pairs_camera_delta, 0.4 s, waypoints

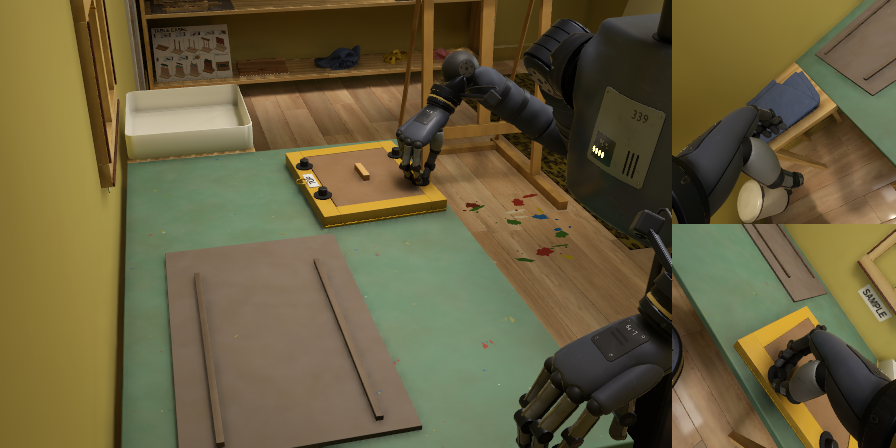R 169 -96 1510, -3 87 49, -76 30 -58, 13, tips 13 30 124, 24 61 125, 6 56 124, -10 43 56, -22 42 51. L 225 196 711, -1 88 48, 98 -8 17, 72, tips 15 -3 125, 21 -90 125, 4 -91 125, -12 -91 122, -28 -93 108. Camera 688, 0 -88 -48

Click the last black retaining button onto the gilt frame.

R: position x=-3 y=+2 z=+3 grip=-13 thumb thumb_x=+4 thumb_y=+22 thumb_z=-7 index index_x=-2 index_y=-12 index_z=-4 middle middle_x=+0 middle_y=-5 middle_z=-2 ring ring_x=+0 ring_y=+0 ring_z=+0 little little_x=+1 little_y=-1 little_z=+0 | L: position x=-4 y=-2 z=+2 rotation rx=+0.1 ry=+0.0 rz=+0.0 grip=+1 thumb thumb_x=+0 thumb_y=-1 thumb_z=+0 index index_x=+0 index_y=+0 index_z=+0 middle middle_x=+0 middle_y=+0 middle_z=+0 ring ring_x=+0 ring_y=+0 ring_z=+0 little little_x=+0 little_y=+0 little_z=+0
